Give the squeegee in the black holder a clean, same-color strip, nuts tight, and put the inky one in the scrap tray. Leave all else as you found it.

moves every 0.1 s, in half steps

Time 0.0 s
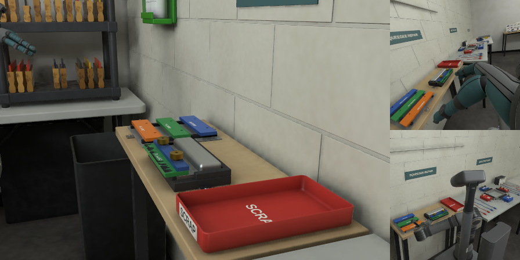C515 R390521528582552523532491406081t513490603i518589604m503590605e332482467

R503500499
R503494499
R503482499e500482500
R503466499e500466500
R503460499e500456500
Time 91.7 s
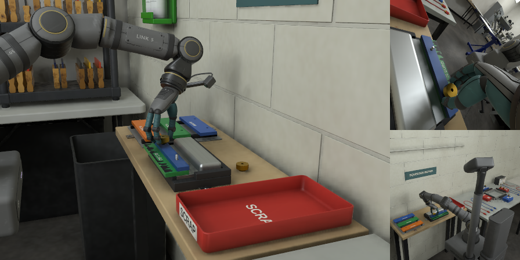C515 R480567479500600500437500422034t513516604i520562606m505563605e423508473

R501500498500498500500t500503500i500496500m501498500
R501500498500496500500t500508500i500491500m501492500
R501500498500494500500t500512500i500488500m500489500
R501500498500490500500i500493499m500490500
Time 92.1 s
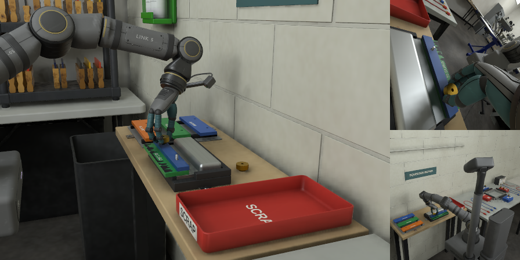C515 R480567479500600500439500421021t513521605i520554606m505556606e422508473

R501498498500482500500t500501500i500498499m499500500
R501500498500470500500t500509497i499495498m500498498
R500500500500452500500t501517494i498491497m500494496
R500500500500430500500t501523492i498488497m500490496
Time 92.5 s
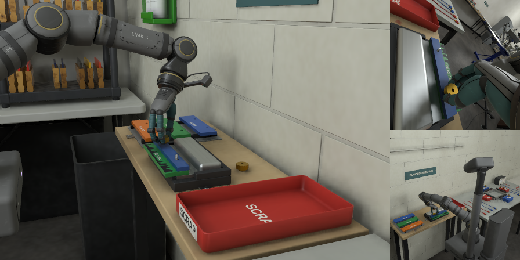C515 R480567479500600500454500411019t513523604i520554605m505555605e420505474

R500498500500406500500
R500498500500384500500i498488496
R500498500500370500500
R500498500500364500500
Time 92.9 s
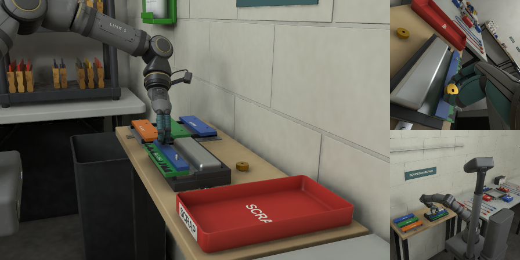C515 R481567479500600500516500401019t513523605i520553605m505555605e408495474

R498498499498362499500
R498498499498362499500
R498498499500362500500
R498498499500364500500
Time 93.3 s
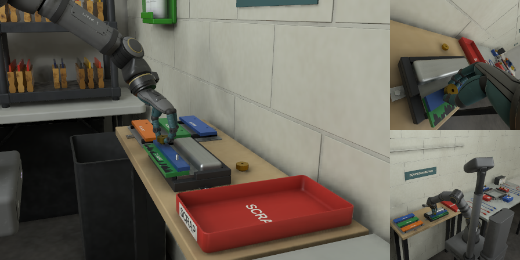C515 R481567479500600500574500433019t513522605i520553605m505555605e398482464

R497500501500364500500
R497500501502366501500
R498500499502386501500
R500498500501408498500
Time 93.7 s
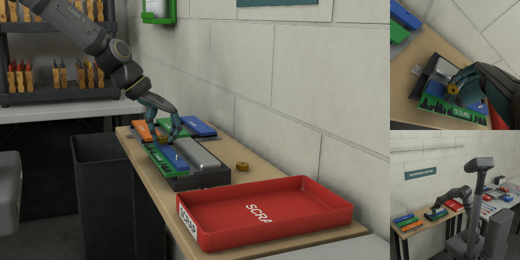C515 R480567479499600500600501508019t513523604i520553605m505555605e396475449

R501498498501426498500
R501498498501434498500
R503500497500436500500
R503500497500436500500
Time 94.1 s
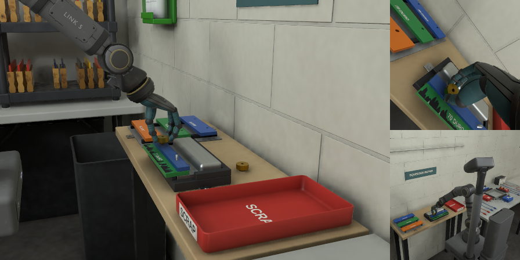C515 R480567479500600499589501545019t513523604i520553605m505555605e400474440

R503498499502434501500e535506450
R503498499502434501500
R503498499504420501500
R504498500504398501500
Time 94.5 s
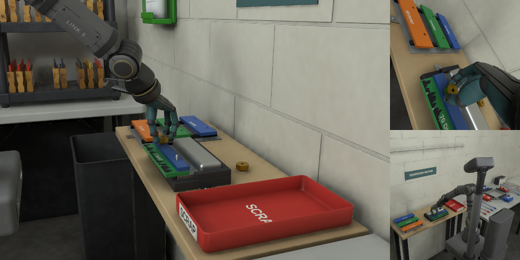C515 R480567479500600498570501572019t513523604i520553605m505555605e405475432

R504498500504378501500
R504498500504368501500
R504498500504364501500
R503498499503362503500
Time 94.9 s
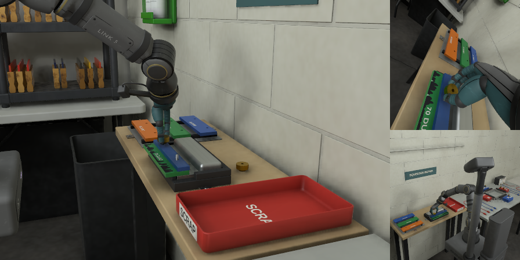C515 R480567479501600499497501600019t513523605i520553605m505555605e418482425

R503498499503362503500
R503498499501362503500
R503498497499364502500
R501500496499364502500
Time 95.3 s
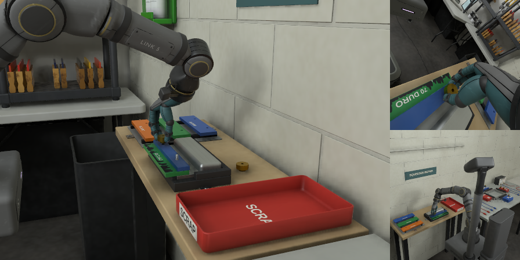C515 R480567479501600500428501569019t513523604i520553605m505555605e433496427

R503500499499364502500
R503500499499364502500
R503498499499390502500
R500494500499432504500
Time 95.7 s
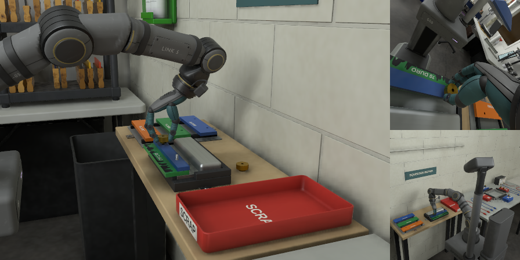C515 R480567479501600501401501512019t513523604i520553605m505555605e440508439

R500488500
R500484500497490501500
R501484498
hold
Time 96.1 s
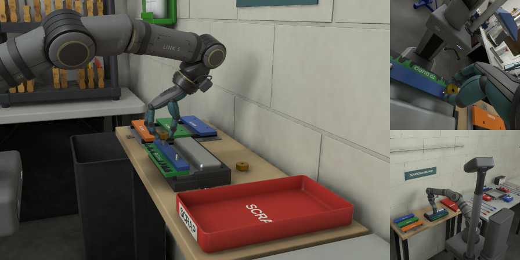C515 R480565479500600500400500498019t513523604i520553605m505555605e440509442

hold
hold
hold
R500490500500516500500
R504482501500538500500
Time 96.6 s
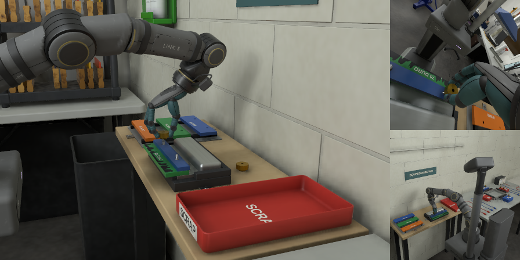C515 R480564479500600500400500500019t512523604i520553605m505555605e440509442

R517478505500568500500
R533478509502594501500
R553486517502614501500
R567494521502628501500
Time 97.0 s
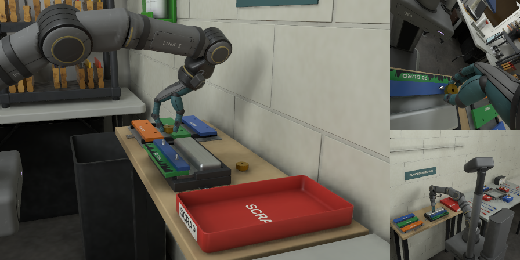C515 R484561480500600500410500544019t512523604i520553605m505555605e440507437

R576500524502636501500
R580502526500640500500
R582502527500642500500
R582504527501642498500
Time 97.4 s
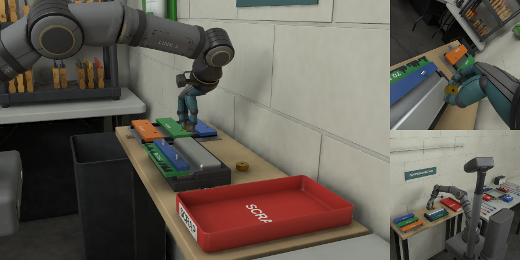C515 R497562485500600499466501594019t512523604i520553605m505555605e438503432

R582506527501642498500
R578508525501642498500i498490497m499490496
R571512522501638498500
R562520518501628496500
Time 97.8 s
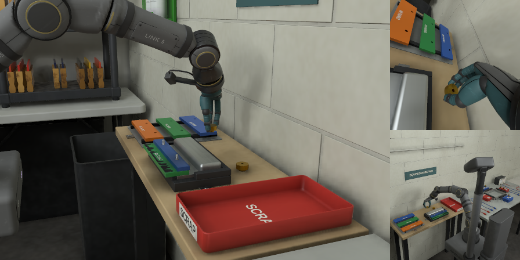C515 R509564489498600499543502590019t512523604i520553605m505555605e432495435

R550536516502594494500
R542554515502558494500
R527568509501528496500
R516570504
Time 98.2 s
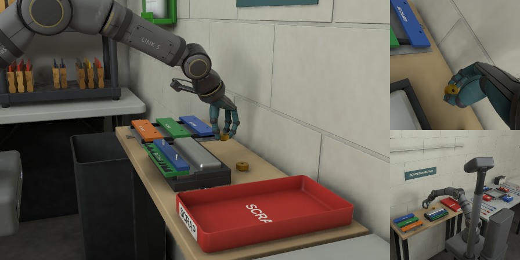C515 R516570492499600500576500565019t512523604i520553605m504555605e432496443

R506558500
R501544498
R500526500
hold
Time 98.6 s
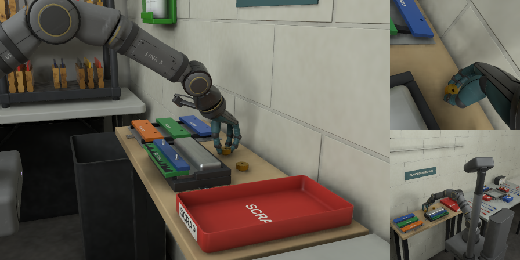C515 R517579492500600500578500563019t512523604i520553605m504555605e434499444

hold
hold
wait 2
Rt501511497i499495499m500494498
R501498498t501500500i500499500m500499500
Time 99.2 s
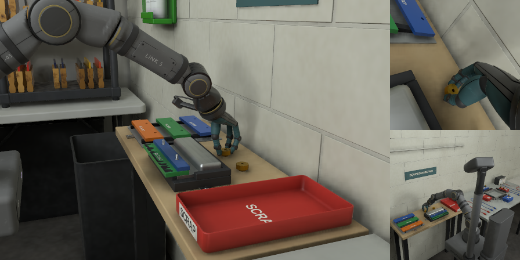C515 R517580492500600500578500563019t512523604i520553606m504555605e434499444

R501496498t500499500i500501500m500501500
R501494498t500499500i500502500m500502500
R501480498502502501500t500499500i500502500m500503500
R501460498505504504500t500498500i500503500m500503500
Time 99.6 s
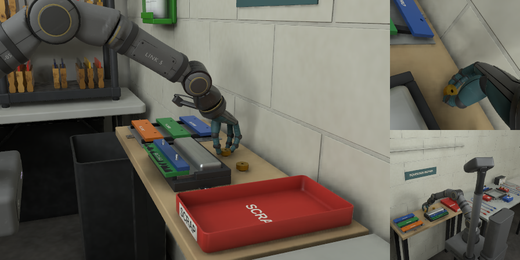C515 R517578492500600501578500563024t512520605i520556606m504558605e434499444

R501434498513508510500t500493500i500509500m500508500
R500416494524512516500t500494500m501506500
R493404486533516520500
R480404475540518525500
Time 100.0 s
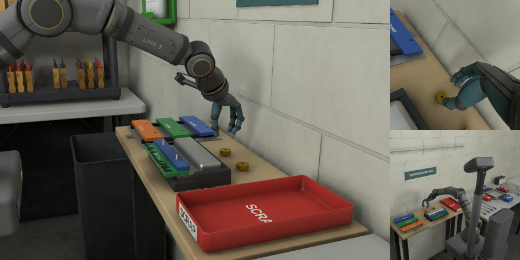C515 R517565491492599514582499557037t512515605i520564606m505564605e432496441

R459424458542520525500
R441450444542520525500
R427476434540520525500
R421490429539518522500
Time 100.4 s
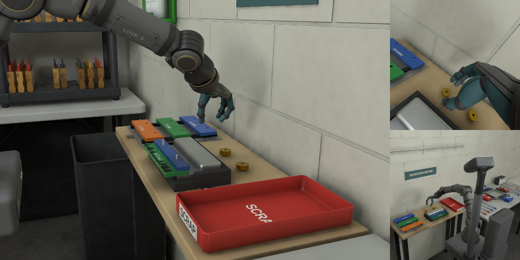C515 R507557483482591538588498547038t512514605i520564606m505564605e426488430

R420498427537516521500
R418500426537516521500
R419502429534516522500
R422502432532516522500
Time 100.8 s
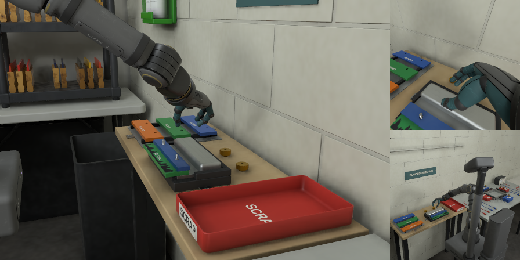C515 R495556473477580555592500539038t512514605i520564606m505564605e416482419

R434502443527512518500
R451502456523510513500
R470502473
hold
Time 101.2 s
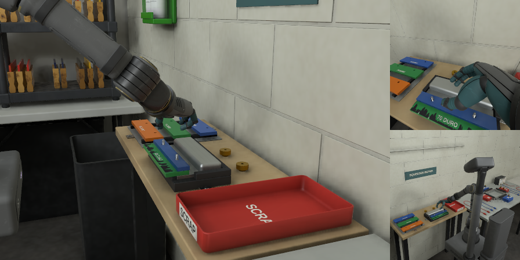C515 R486556465475570567594503533038t512514605i520564606m505564605e410480415

hold
hold
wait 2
Rt500498500i499503500m500496498
Rt500490501i497512501m499483489
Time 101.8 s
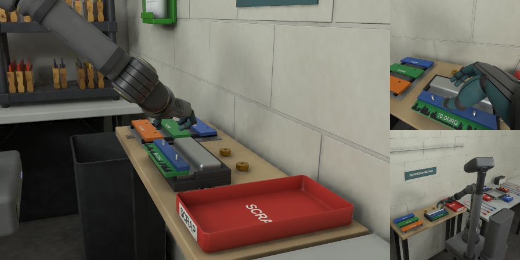C515 R485556465474570567594503533038t512513605i519566606m505562604e410480415

Rt500482500i495520499m499477476
Rt501479499i495520498m500477465
Rt501484498i496513497m501488469
Rm501495484
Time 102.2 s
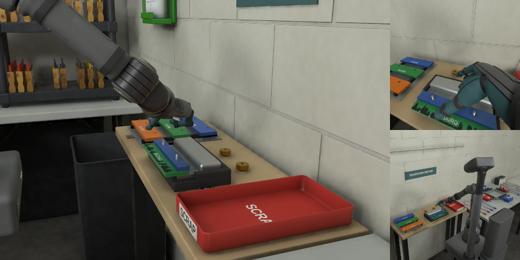C515 R485556465474570567594503533058t513492604i514588604m505537567e410480415

Rm500498494
Rm500500497
Rt499502501i499497501
R500508500t499508501i499492500m500501498
R500520500t500512501i500489500
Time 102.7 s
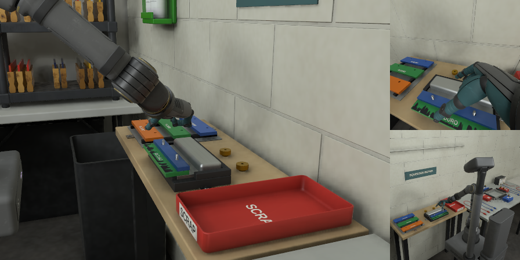C515 R485557465474570567594503533055t512492604i513582606m505536563e410480415

R500528500t500511500i500491499
R500532500t500509499i500491499
R500532500t500506499i500490500
R500532500t500510500i500494500
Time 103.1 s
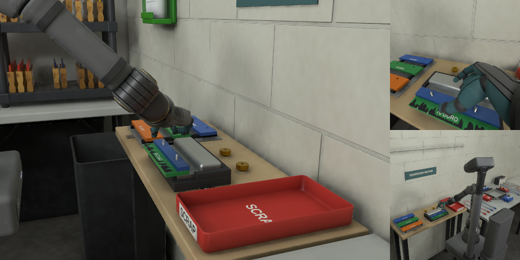C515 R485561465474569567594503533037t513504605i513571605m505537563e413482413

R500532500t500510500i500495500
R500532500t500505500i500495500m500500499
R500532500t500499500i500498500
R500532500t500502500
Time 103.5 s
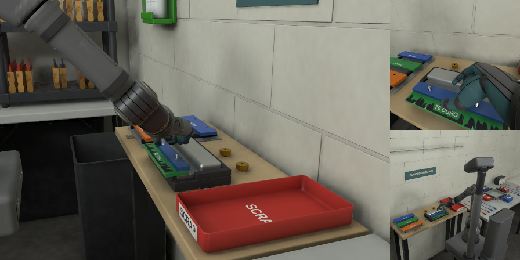C515 R485567465474569567594503533025t513512605i513563605m505537562e416484411

R500530500t501508499i501493499
R500528500t500502500i500501500
Rt500501500m500500501
R502510501t499498500
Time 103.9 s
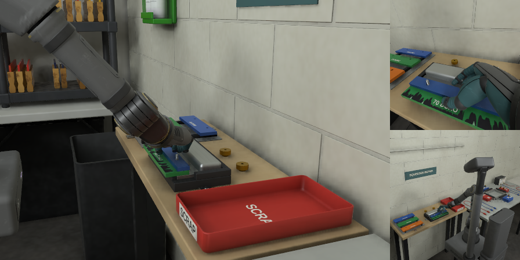C515 R485571465474569567594503533022t513515604i513562605m505537562e418486409

hold
hold
hold
hold
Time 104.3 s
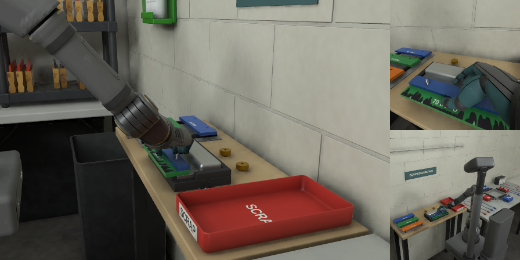C515 R485572465474570567594503533023t513515604i513564605m505537563e418487409

Rt499499500
hold
hold
Rt500505500i500495500
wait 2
Rt499504500i500495500
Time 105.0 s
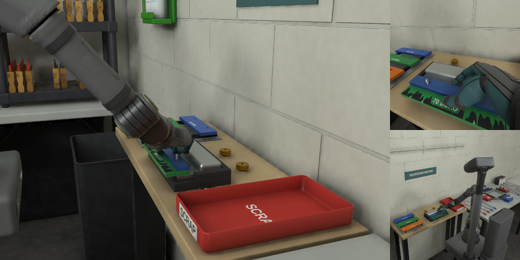C515 R485572465474570567594503533017t514518604i513560605m505537563e418487409

Rt499504500
Ri500495500
Rt499504500i500495500
Rt499503499i500496499m500500499
Rt499508498i501492498m500500498
Rt500512497i502489497m500500497
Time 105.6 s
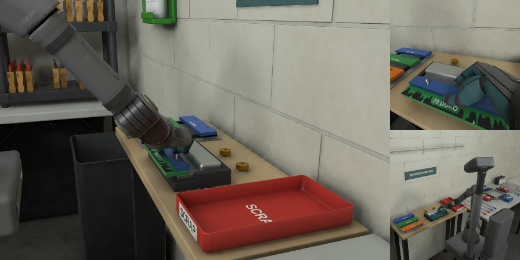C515 R485572465474570567594503533013t514520604i513555605m505537562e418487409

R502496501t500507498i501494498
R502488501t499505499i500496499m500500497
R502476501
R500466500t500505499m500500497
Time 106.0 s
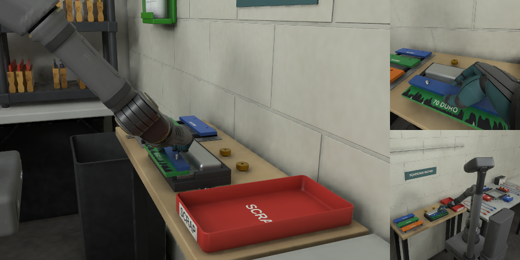C515 R485570465474570567594503533013t513521604i513556605m505537559e417486410

R502458501
R506452502t501506499i501494499m500500497
R523456507t501507498i501493498
R552468516t501509498i501492498m500500498
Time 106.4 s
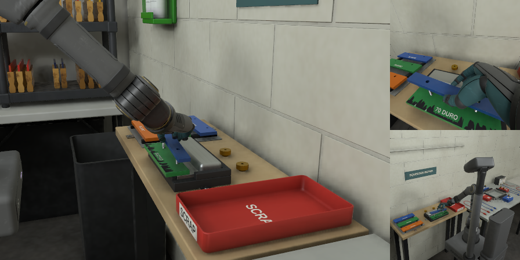C515 R486563466474570567594503533013t513521604i513556605m505537556e415483413

R575486524t501510498i501490497m500500498
R586500528t501511498i502489497m500501498
R578518527t501513497i502488496
R555534520
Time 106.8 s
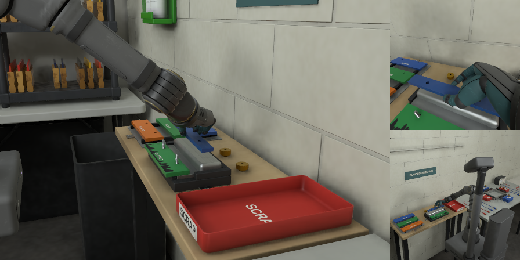C515 R497562469474569567594503533012t513522604i513555605m505537553e423488414

R532542511t502514496i502486496
R516540504
R506528500
hold
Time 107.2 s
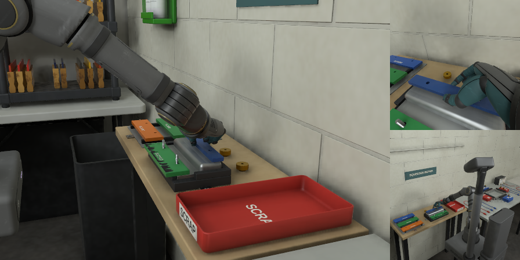C515 R503569471474569567594503533012t514522604i513555605m505538553e428493413

hold
hold
R500500500
hold
Rt500510498i501490497
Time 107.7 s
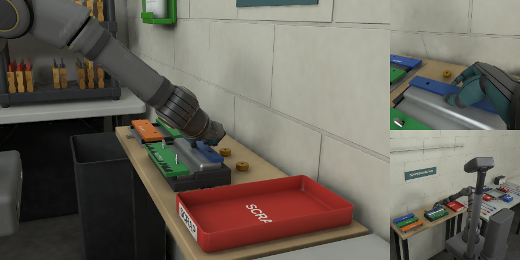C515 R503570471474570567594503533012t514522604i513555605m505538553e428494413

Rt500503499i500496499
R500498500t500499500i500501500
R500496500t500499500i500501500
R500494500t500499500i500502500
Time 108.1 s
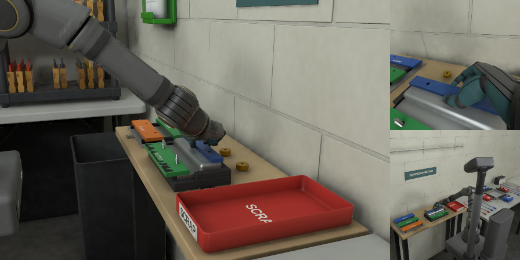C515 R503569471474570567594503533015t513520604i513557605m505538553e428494413

R498478499t500498500i500502500
R493464497t500494500i500506500m500500501
R468462487501500498500t500489500i500511500m500499505
R442468479501500496500t500485500i500515500m500500505
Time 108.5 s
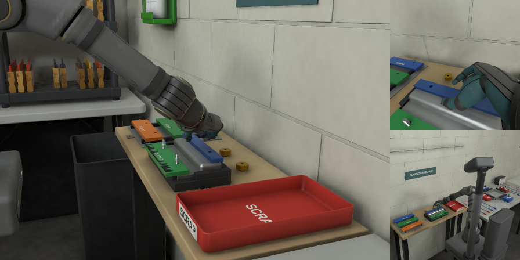C515 R501565471475570567594503533023t513515604i513563605m505537555e425491414

R417484471501500496500t499487500i500513500m500500505
R407496469501500496500m500500505
R417504471
R435506478t500499500
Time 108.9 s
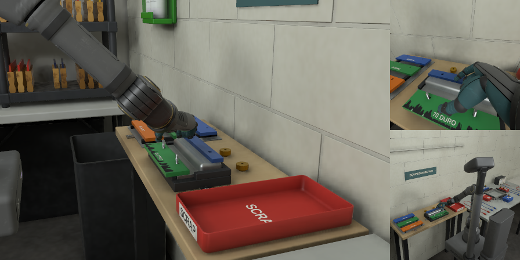C515 R486563465477570568595500532041t512502604i513576606m505537561e415484411

R460506486
hold
hold
Rm500500501
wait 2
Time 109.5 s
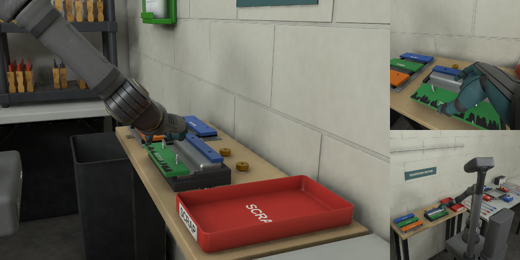C515 R483564464476570568594500533041t513502604i513576606m505537563e412482411

R502516501
R502532501
R502542501
R502542501
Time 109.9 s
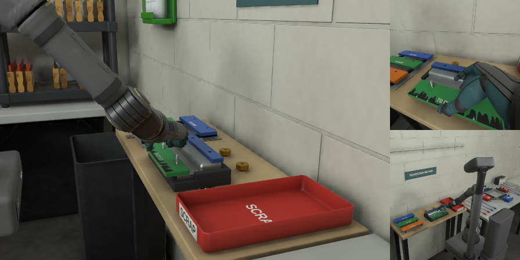C515 R483569464476569568594500533041t513503604i513576606m505537563e414484409

R500538500
R500532500
R500520500
hold
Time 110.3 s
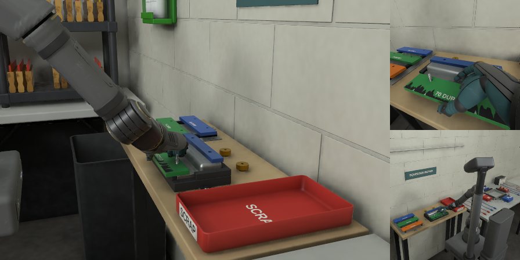C515 R483574464476569568594500533041t513503604i513576606m505537563e417487407

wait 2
Rt500502500i500498500
Rt500504500i500496500
Rt500504500
Rt500504500i500496500
Rt500504500i500496500
Rt500504500i500496500
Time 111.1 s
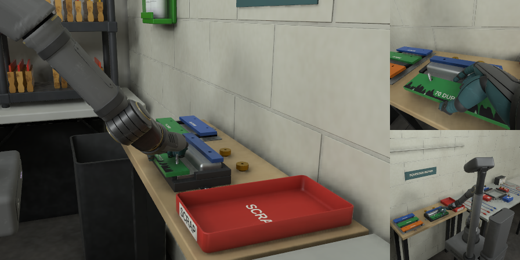C515 R483574464476570568594500533034t513507604i513571605m505537563e417487407

Rt500499500i500496500
Rt500498500i500495500
Ri500495500
Ri500495500
Rt500505500i500497500
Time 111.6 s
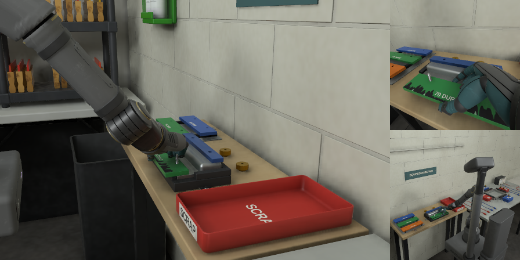C515 R483574464476570568594500533034t513505604i513566606m505537563e417487407

Rt501512500i501492499m500500498
Rt501518498i501486497m500500497
Rt501518498i501484497
Rt501518498i501483497m500500497
R500490500m500500497
R500480500
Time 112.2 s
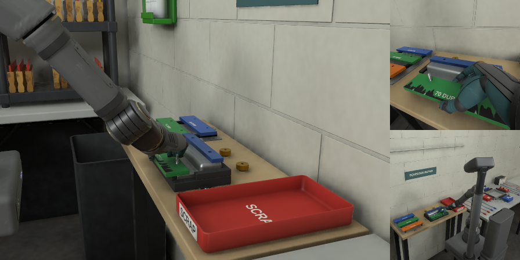C515 R483574464476570568594500533031t513508604i513565605m505537558e417487407

R500466500m500500497
R500454500500502500500
R500446500500508500500
R502442494500516500500i502483496m500500498
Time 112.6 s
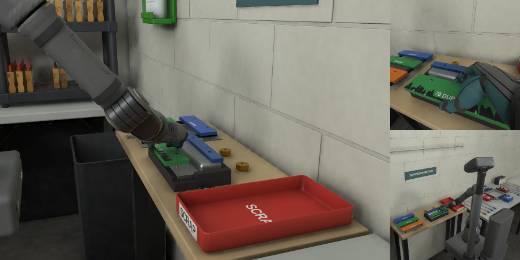C515 R483568464477570568595500532031t513508604i513565605m505537556e413483410

R516444476500532500500
R532450453500550500500
R549466427500562500500m500501498
R563482409500570500500
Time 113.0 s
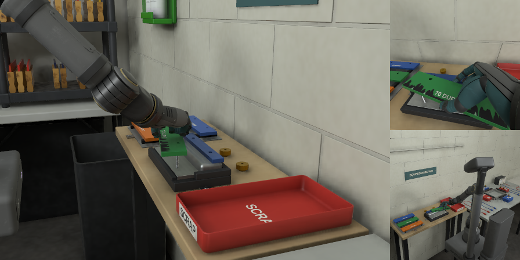C515 R487559459494570571600500509031t512508604i513565605m505537554e405478415

R572494397500572500500
R576498392500572500500
R576500391500574500500
R576500392500574500500
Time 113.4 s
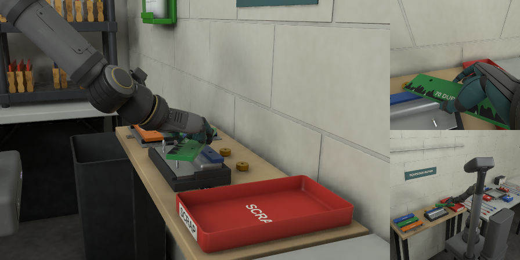C515 R500558442522569568595500469031t512508604i513565605m505538553e404477414

R575502394500574500500
R574502396500572500500
R569502405499566502500
R562502415499558502500
